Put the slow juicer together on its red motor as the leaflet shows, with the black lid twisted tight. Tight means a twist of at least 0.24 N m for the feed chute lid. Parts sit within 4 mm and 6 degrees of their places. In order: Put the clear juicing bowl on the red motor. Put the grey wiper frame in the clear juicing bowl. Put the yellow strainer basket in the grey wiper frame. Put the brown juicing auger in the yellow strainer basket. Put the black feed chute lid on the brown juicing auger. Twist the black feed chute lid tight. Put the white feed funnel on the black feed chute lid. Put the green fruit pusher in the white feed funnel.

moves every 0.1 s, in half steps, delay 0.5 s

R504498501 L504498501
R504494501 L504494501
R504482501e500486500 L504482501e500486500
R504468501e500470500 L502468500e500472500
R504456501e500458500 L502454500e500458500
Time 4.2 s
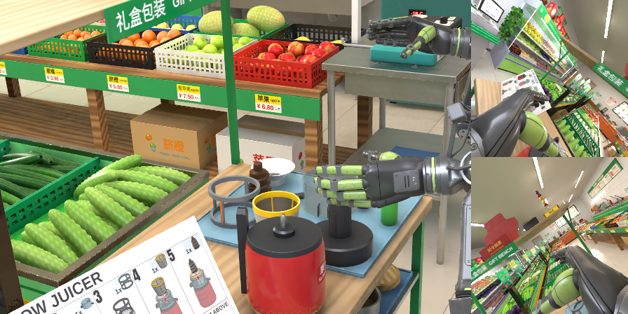C523 R579608642410511459458468585096t515488623i521606624m504606625r487607622l472604602e642675681 L539633539439515578579502561096t515512623i521394624m504394625r487393622l472396602e581683468

R504448501e498450500 L504446501e498446498
R504444501e496446499 L504442501e498442498
R504452501e498454500 L504450501e500452500
R504454501e500458500 L504454501e500458500
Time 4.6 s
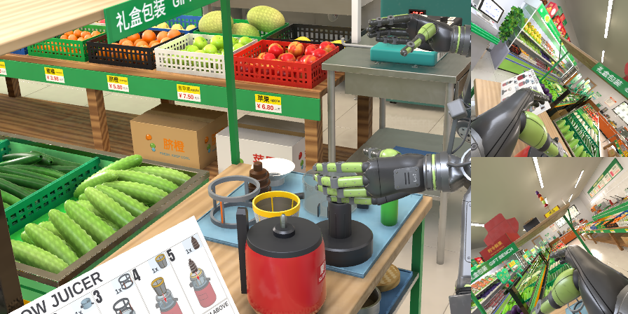C523 R579606642410512459458468585096t515488623i521606624m504606625r487607622l472604602e642674681 L539631539439515578579501561096t515512623i521394624m504394625r487393622l472396602e581682468

R504454501e500456500 L504452501e500456500
R504454501e500456500 L504454501e500456500
R504460501e502460500 L504458501e500462500
R504460501e502462500 L504460501e500464500
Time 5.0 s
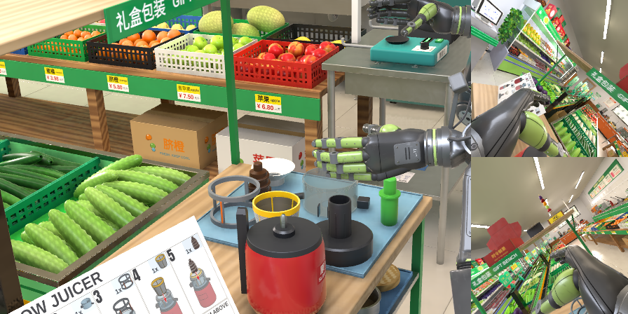C523 R579595642410512459458468585096t515488623i521606624m504606625r487607622l472604602e641663681 L539620539439515578579501561096t515512623i521394624m504394625r487393622l472396602e581671467

R504458501e500462500 L504458501e500462500
R504464501e502466500 L504462501e502468502
R504476501e506478501 L504474501e503480503
hold
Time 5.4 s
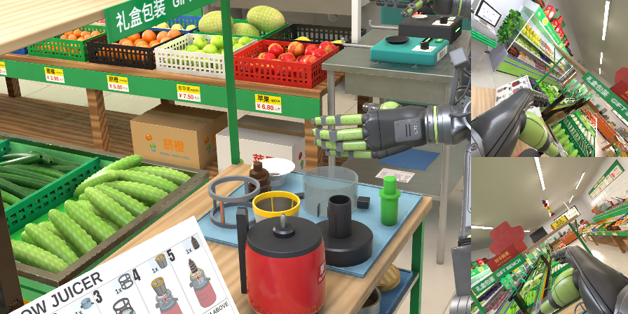C523 R579586642410512459458468585096t515488623i521606624m504606625r487607622l472604602e641654681 L539610539439515578579501561096t515512623i521394624m504394625r487393622l472396602e581661467

hold
hold
hold
hold
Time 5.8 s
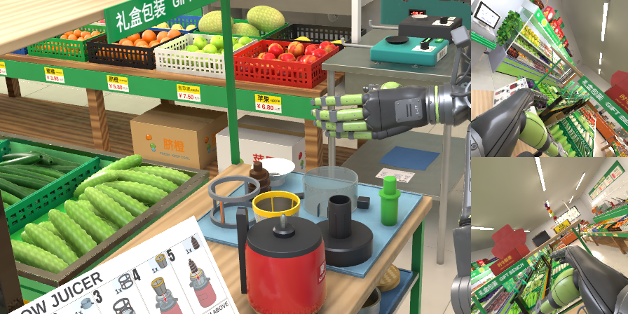C523 R579578642410512459458468585096t515488623i521606624m504606625r487607622l472604602e641646681 L539603539439515578579502561096t515512623i521394624m504394625r487393622l472396602e581653467

R505508503500500498500t500508501i500493501m500492500r500492500l500494503 L500506508498504498500
R505524505499500494500t500512501i500488501m500488500r500488500l500491505 L496518516497512495500
R508548512499502485500t500512501i500486501m500488500r500488500 L490538524492524490500
R509566514501502480500t500512500i500488500m500488500r500488500l501494503 L489556530489532483500
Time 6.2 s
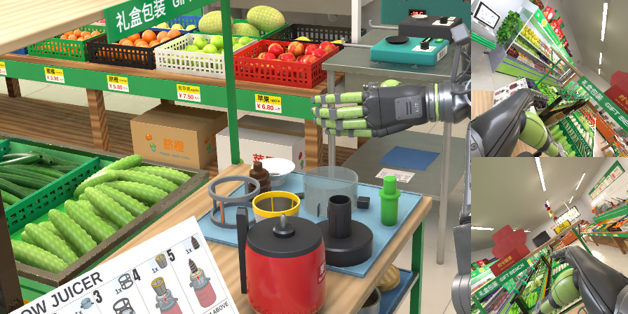C523 R579578642410512459458468585096t515488623i521606624m504606625r487607622l472604602e642645681 L539602539439515578579502561096t515512623i521394624m504394625r487393622l472396602e581653468

R510582519501504478500t500512500i500489500m500488500r500488500l501492503 L500568527488538481500
R512590519499504475500t500513500i500489500m500488500r500488500l501490502 L514568520486542478500
R514594520500504473500t500506500i500495500r500493500e546536515 L531566509486544478500
R512594519500502471500t500512500i500495500m500498500r500495500l500493500 L545564500486544478500
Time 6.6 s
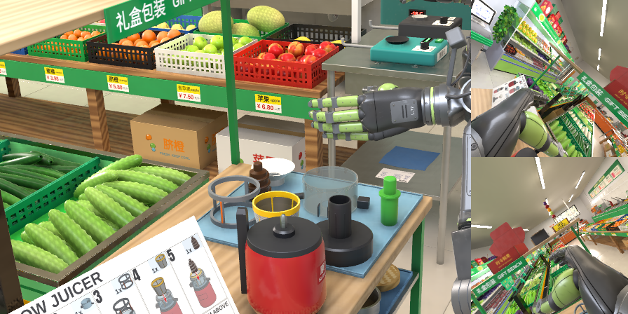C523 R579582643410515459457470585084t515497624i521596626m504597625r488597622l472598606e643646681 L539606541445518581583500556096t515512623i521394624m504394625r487393622l472396602e582655468

R510594519500502471500t500502500i500496500m500496500r500496500 L559562493486544478500
R510594521500504471500t500503500m500496500l500495500 L566558488484544478500
R510596521502504472500t501510498i500493499m500495499 L569554485486540480500
R510596519502502474500t502527494i500486497m500492498r500499500 L565546484487536483500
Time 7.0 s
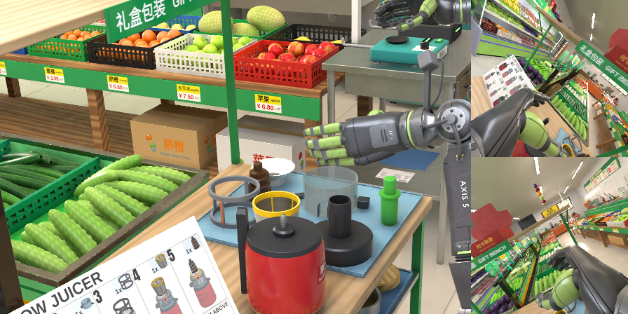C523 R581603647413533462454478586055t515512624i521581626m504582625r488582622l473586609e652656684 L541623547479534592596489526096t515512623i521394624m504394625r487393622l472396602e587670472

R510596519500502473500t500499500i500501500m500499500 L550530487491526486500
R510594521500504473500i500505501e542520503 L530514493494516490500e511498486
R508588520502504474500 L517506496e513492480
R509576516501504478500 L509502498e512492482
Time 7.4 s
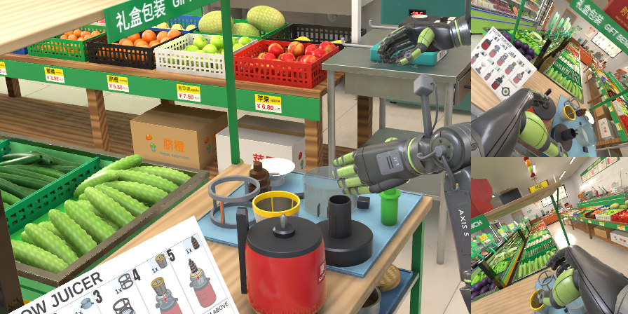C523 R583625651421550464453487587045t515518624i521577625m504578625r488579622l473580609e662663686 L556636544513543589597475498096t515512623i521394624m504394625r487393622l472396602e593678473

R508552512500502484500m500501500
R505532507500502490500
R503514503
R502506500500500498500 L502498500
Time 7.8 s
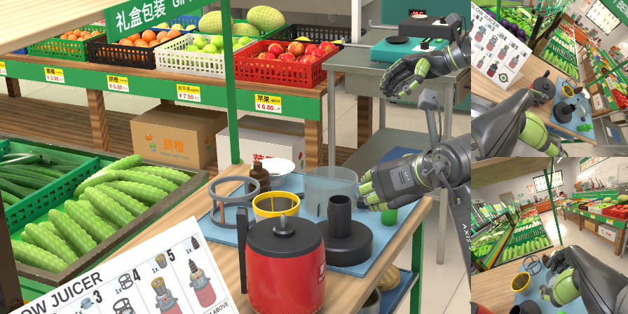C523 R584646655432565466453496588043t515519624i521577625m504576625r488578622l473580609e671669686 L564641542528545585593467486096t515512623i521394624m504394625r487393622l472396602e597679471

hold
L504498501500502500500
hold
hold
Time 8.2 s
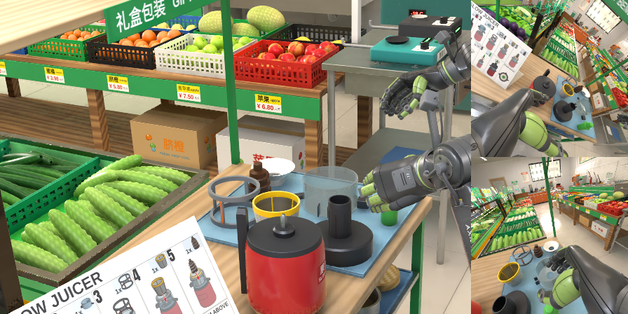C523 R585654657437570467454500589045t515517624i521577626m504577625r488578622l473580609e674670686 L564641542528545585593467486096t515512623i521394624m504394625r487393622l472396602e598679470

hold
hold
hold
R506496501 L504496499
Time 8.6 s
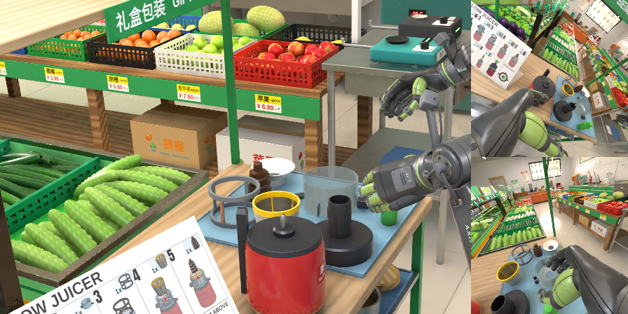C523 R585655657437571467454500589045t515517624i521577626m504577625r488578622l473580609e674671686 L564642542529545584593467485096t515512623i521394624m504394625r487393622l472396602e597679470

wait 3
B500500501
B504502509
B511505523
B519510540
B526513553
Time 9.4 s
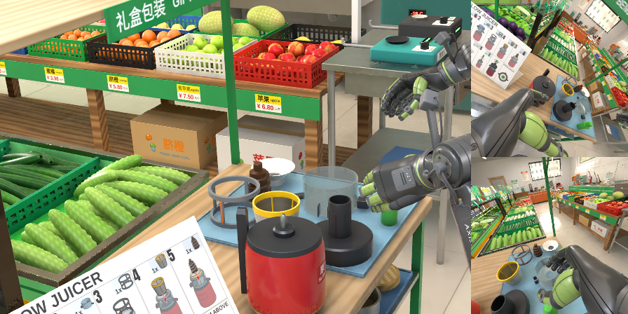C523 R585655657437571467454500589045t515517624i521577626m504577625r488578622l473580609e674670686 L564641542529545584593467485096t515512623i521394624m504394625r487393622l472396602e597679470

B530516563
B533517568
B533518570
B531517566
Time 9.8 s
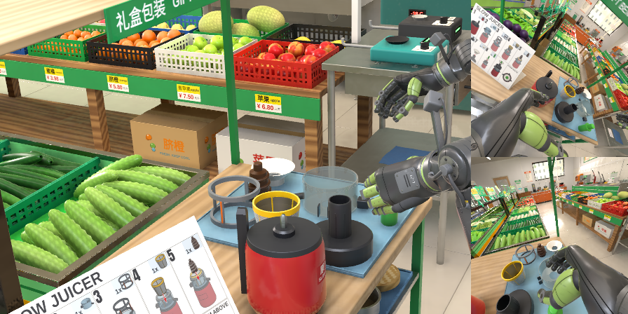C523 R576654652439570463448500585045t515517624i521577626m504577625r488578622l473580609e662670686 L563641536523545586594467491096t515512623i521394624m504394625r487393622l472396602e599678465

B526514557
B521511545
B514507530
B506503513
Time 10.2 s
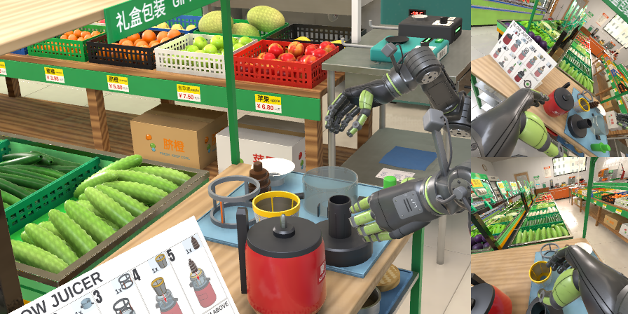C523 R548655634447571453434500575045t515517624i521577626m504577625r488578622l473580609e633670683 L554641517509545589594467508096t515512623i521394624m504394625r487393622l472396602e603678456

hold
hold
L503496503
hold
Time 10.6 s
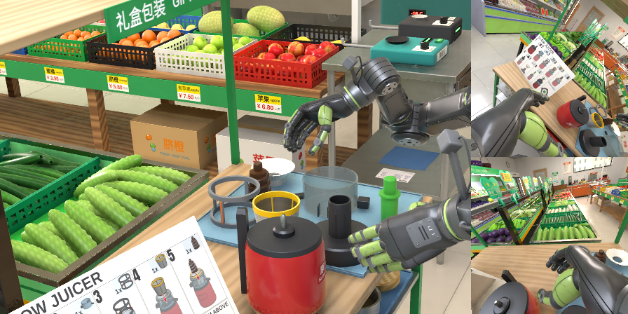C523 R526655613455571446423500564045t515517624i521577626m504577625r488578622l473580609e600670675 L551641498495545589592467522096t515512623i521394624m504394625r487393622l472396602e609679445

hold
hold
hold
hold
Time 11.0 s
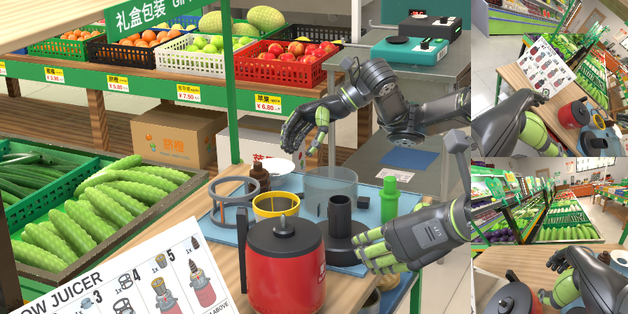C523 R526654612455571445422500563045t515517624i521577626m504577625r488578622l473580609e596670673 L552641498494545589592467523096t515512623i521394624m504394625r487393622l472396602e610679444

hold
R503506513500492500500
R504516528500484500500
R509532551500470500500
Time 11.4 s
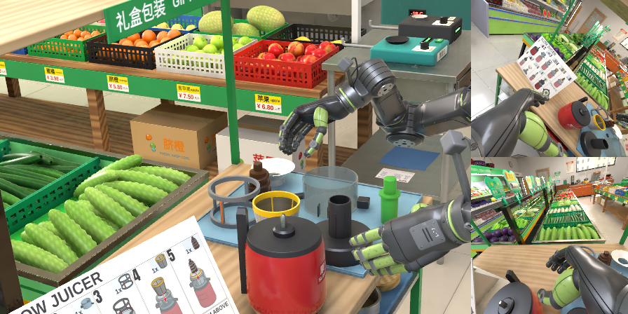C523 R525655612455571445422500563045t515517624i521577626m504577625r488578622l473580609e596670673 L551641497494545589591467523096t515512623i521394624m504394625r487393622l472396602e610678444

R513542571500458500500
R516548584500450500500
R515550587500448502500
R511552589500448502500e561480520
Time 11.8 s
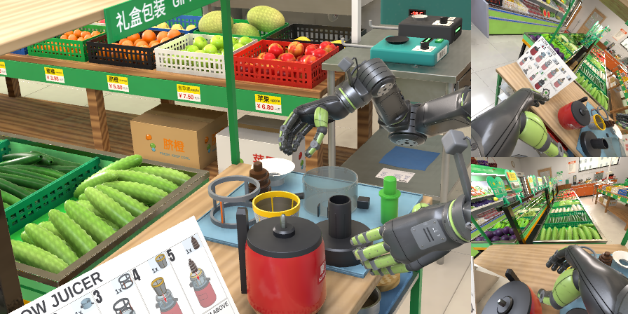C523 R526656614459571443419500559045t515517624i521577626m504577625r488578622l473580609e601671676 L551641497494545589591467523096t515512623i521394624m504394625r487393622l472396602e610678444

R509552586500448502500e524504501
R512554583500448502500e494518490
R512554581502446500500
R513554579502446500500
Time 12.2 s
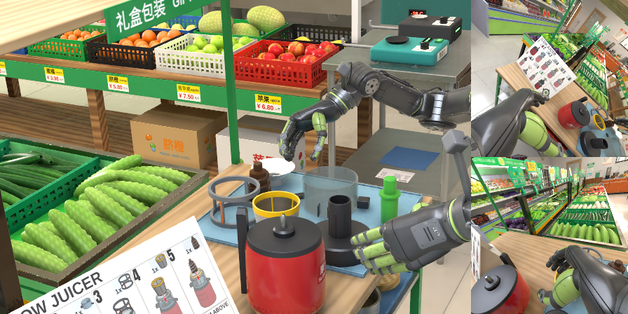C523 R529666627478572434405501532045t515517624i521577626m504577625r488578622l473580609e619667686 L552641498494545589591467523096t515512623i521394624m504394625r487393622l472396602e610678444

R513554579502446502500
R513554577502448502500
R513548569502452500500
R511534550502464500500
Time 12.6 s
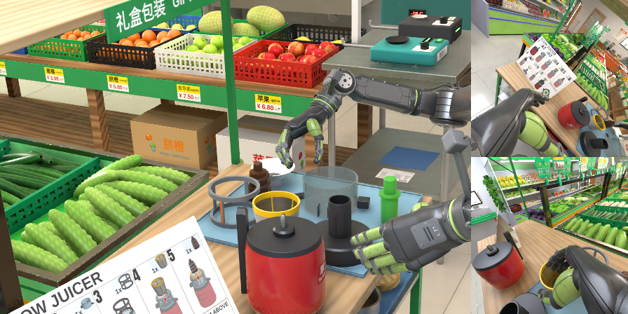C523 R531678646504571430400500494045t515517624i521577626m504577625r488578622l473580609e626666687 L552641498494545589591467523096t515512623i521394624m504394625r487393622l472396602e610678444

R508518528504478501500
R507508514504490499500
R505502507502496498500
R503500503
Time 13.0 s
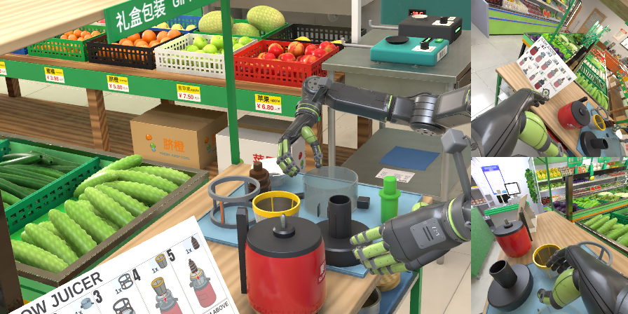C523 R534691665533571438412499453045t515517624i521577626m504577625r488578622l473580609e608667682 L551641498494545589591467523096t515512623i521394624m504394625r487393622l472396602e610678444

hold
hold
hold
hold
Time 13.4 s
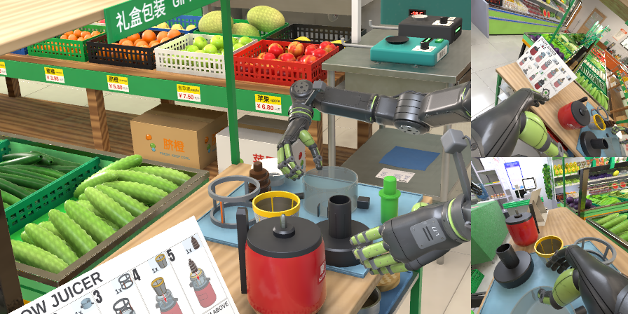C523 R536694669539572442417500444045t515517624i521577626m504577625r488578622l473580609e602665680 L552641498494545589591467523096t515512623i521394624m504394625r487393622l472396602e610678444

hold
hold
R500498498
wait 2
R502498498
hold
Rt500505500i500495500m500495500r500495500l500495500
R502508498
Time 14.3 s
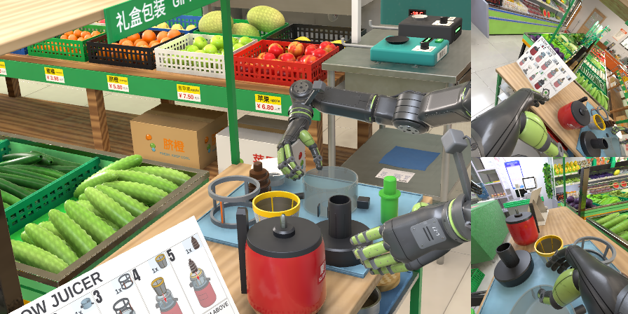C523 R536694669539572443418500443045t515517624i521577626m504577625r488578622l473580609e602665680 L552641498494545589591467523096t515512623i521394624m504394625r487393622l472396602e610678444

R502520498t500505500i500494500m500495500r500495500l500495500
R502532498t500504500i500494500m500495500r500495500l500495500
R500540500t500504500i500494500m500495500r500495500l500495500
R500540500i500494500m500495500r500495500l500495500
R502534498t500504500i500494500m500495500r500495500l500495500
R502528498t500504500i500494500m500495500r500495500l500495500
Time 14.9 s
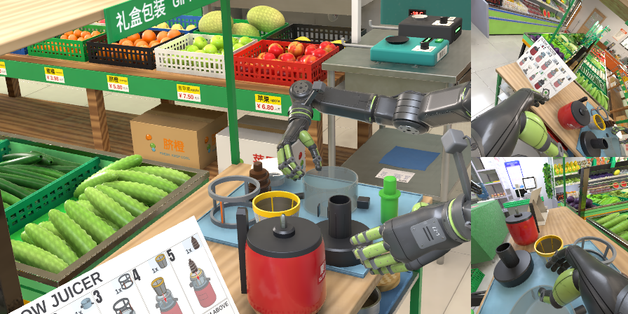C523 R535695669539572443418500443039t515520624i521574626m504574625r488575622l473576609e602665680 L552641498494545589591467523096t515512623i521394624m504394625r487393622l472396602e610678444

R502522498t500504500i500494500m500495500r500495500l500495500
R502510500t500504500i500494500m500495500r500495500l500495500
R502502500t500505500i500494500m500495500r500495500l500495500
Ri500494500m500495500r500494500l500495500
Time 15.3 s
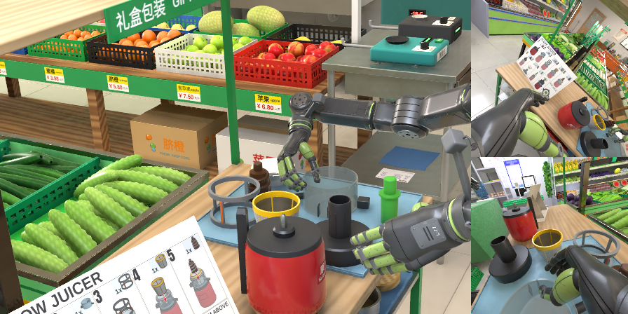C523 R535704669539572443418500443027t515524624i521566626m504568625r488568622l473570609e600668678 L551641498494545589591467523096t515512623i521394624m504394625r487393622l472396602e610678444

Rt499505500i500493500m500495500r500494500l500495500
Rt499505500m500495500r500494500l500495500
Rt500505500i500496499m500495500r500494500l500495500
Rt500505500m500495500r500495500l500495500
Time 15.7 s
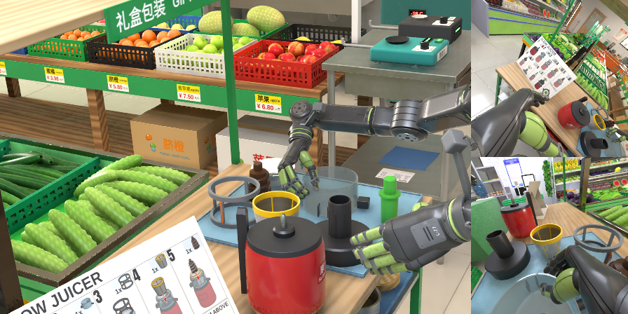C523 R535708669539572443418500443016t515529624i521559626m504561625r488562622l473563609e599668677 L552641498494545589591467523096t515512623i521394624m504394625r487393622l472396602e610678444

Rt500505500m500496500
Rt500505500
Rt501509497i499494498m500498498r500496500l500495500
Rt503525489i498485494m501493496
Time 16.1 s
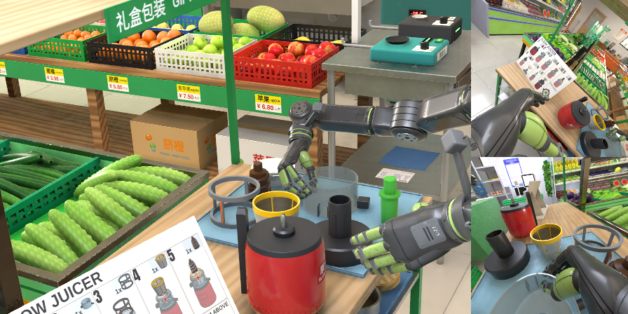C523 R535708669539572443418500443006t515534624i521553626m504556625r488556622l472558609e599668677 L552641498494545589591467523096t515512623i521394624m504394625r487393622l472396602e610678444

Rt506538477i498477488m501488493r501494497
Rt507541474i499475486m501487493r502492496
Ri500474486m500487493
R500494498r501493497
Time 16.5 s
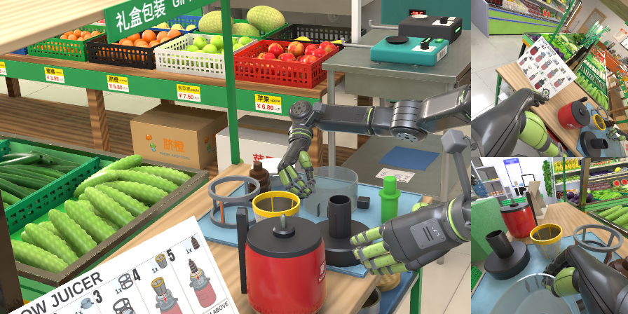C523 R535708669539572443418500443000t515538625i521552626m504552626r488551622l472553609e599668677 L552641498494545589591467523096t515512623i521394624m504394625r487393622l472396602e610678444

R500482498t506540475m498487493r501494497
R501464496
R497436487
R493414478500502500500
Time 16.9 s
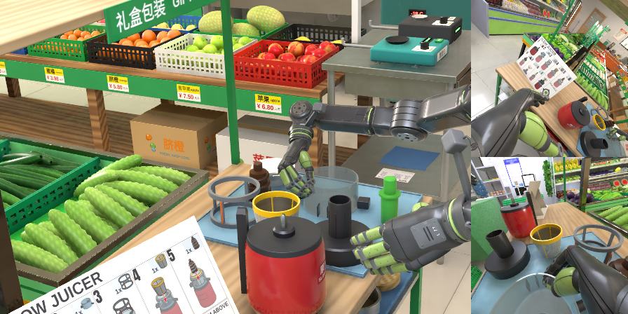C523 R535708669539572443418500443000t515541624i520551625m505552625r488550622l472549609e599668677 L552641498494545589591467523096t515512623i521394624m504394625r487393622l472396602e610678444

R488404462500514498500
R482402451501528496500e542494522
R479406440499540496500e548492525
R478410434499548496500t507541474i497476487m497486492e549494521
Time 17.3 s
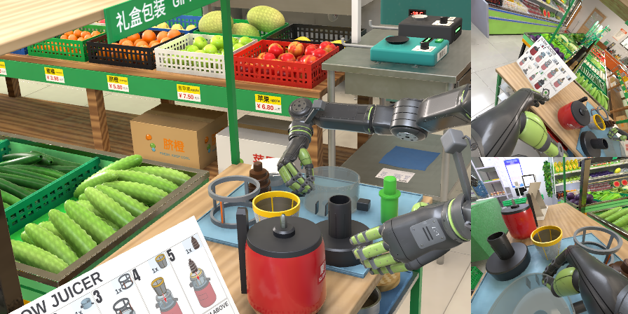C523 R535705669539572443418500443000t516540624i521550625m509551625r488549622l472549609e600668677 L551641498494545589591467523096t515512623i521394624m504394625r487393622l472396602e610678444

R476416427499550496500
R475420422497550495500
R471426418497550497500t509541474m501489494
R470430413499550496500
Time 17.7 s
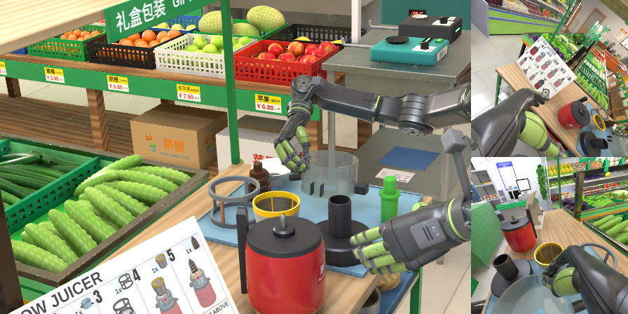C523 R531684660531572438411501455000t515540624i521550625m508551625r488549622l472549609e608666683 L551641498494545589591467523096t515512623i521394624m504394625r487393622l472396602e610678444

R471436411499550496500m502490495
R470442407497552495500
R468452405497552495500
R465458400497554495500
